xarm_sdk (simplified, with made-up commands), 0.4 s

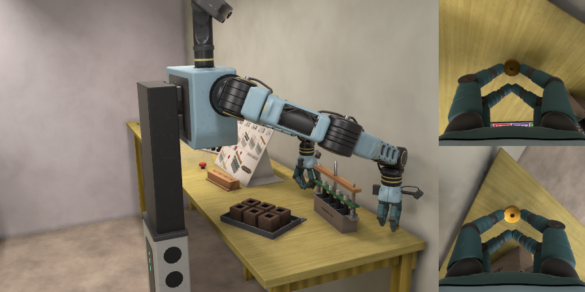R 552 -284 40, 0 -1 -100, -79 -61 1, 20, tips 19 -17 130, 19 19 131, -19 5 126, -19 -6 126. L 508 137 40, 0 0 -100, 39 -92 0, 19, tips 18 18 130, 19 -18 130, -19 -5 126, -19 6 126. Base. Camera -352 -1272 622, 32 92 -24, 94 -34 -4
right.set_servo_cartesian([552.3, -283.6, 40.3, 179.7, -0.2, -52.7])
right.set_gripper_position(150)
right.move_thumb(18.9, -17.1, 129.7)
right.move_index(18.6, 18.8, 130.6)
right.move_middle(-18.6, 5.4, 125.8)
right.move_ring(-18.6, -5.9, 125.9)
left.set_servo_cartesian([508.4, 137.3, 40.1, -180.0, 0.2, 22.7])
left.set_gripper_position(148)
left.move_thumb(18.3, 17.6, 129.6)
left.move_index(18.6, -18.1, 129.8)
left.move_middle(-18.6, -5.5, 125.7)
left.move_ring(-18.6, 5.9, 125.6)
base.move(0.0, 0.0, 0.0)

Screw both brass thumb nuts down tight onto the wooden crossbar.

right.set_servo_cartesian([552.4, -283.8, 150.9, 179.6, -0.1, -52.7])
right.set_gripper_position(38)
right.move_thumb(18.9, -1.6, 123.9)
right.move_index(18.6, -7.2, 118.6)
right.move_middle(-18.6, -5.0, 119.9)
right.move_ring(-18.6, 5.0, 120.2)
left.set_servo_cartesian([506.9, 110.6, 141.9, -179.6, 0.1, 52.1])
left.set_gripper_position(37)
left.move_thumb(18.3, 2.7, 123.9)
left.move_index(18.6, 5.0, 119.8)
left.move_middle(-18.6, 4.8, 120.5)
left.move_ring(-18.6, -4.4, 120.5)
